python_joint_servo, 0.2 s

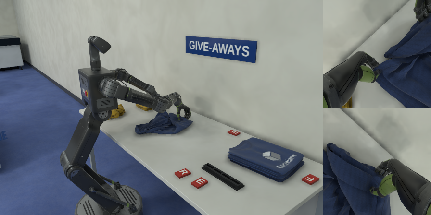R joints 64 17 -76 63 42 -55 43, 639 -69 45, -3 0 -100, 98 17 -3, 50, tips 15 15 124, 21 80 125, 4 79 126, -13 80 122, -28 82 109. L joints 79 33 -106 85 45 -52 77, 584 154 42, -4 -1 -100, -100 -4 4, 0, tips 16 -47 121, 21 -58 126, 5 -55 124, -12 -50 122, -28 -53 110. Torso joints 459. Base. Camera -425 -1683 828, 45 83 -34, 87 -49 -3
right.servo_j([1.114, 0.293, -1.324, 1.093, 0.733, -0.961, 0.746])
right.gripper.move(0.050)
right.move_thumb(0.015, 0.015, 0.124)
right.move_index(0.021, 0.080, 0.125)
right.move_middle(0.004, 0.079, 0.126)
right.move_ring(-0.013, 0.080, 0.122)
right.move_little(-0.028, 0.082, 0.109)
left.servo_j([1.383, 0.573, -1.859, 1.477, 0.792, -0.910, 1.339])
left.gripper.move(0.000)
left.move_thumb(0.016, -0.047, 0.121)
left.move_index(0.021, -0.058, 0.126)
left.move_middle(0.005, -0.055, 0.124)
left.move_ring(-0.012, -0.050, 0.122)
left.move_little(-0.028, -0.053, 0.110)
torso.move(0.459)
base.move(0.000, 0.000, 0.000)

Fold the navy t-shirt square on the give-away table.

right.servo_j([1.102, 0.284, -1.326, 1.072, 0.722, -0.942, 0.746])
right.move_thumb(0.015, 0.014, 0.124)
right.move_index(0.021, 0.079, 0.125)
right.move_middle(0.004, 0.079, 0.125)
right.move_ring(-0.013, 0.081, 0.122)
left.move_thumb(0.021, -0.080, 0.099)
left.move_index(0.020, -0.032, 0.113)
left.move_middle(0.005, -0.044, 0.119)
left.move_ring(-0.013, -0.051, 0.122)
left.move_little(-0.027, -0.054, 0.109)
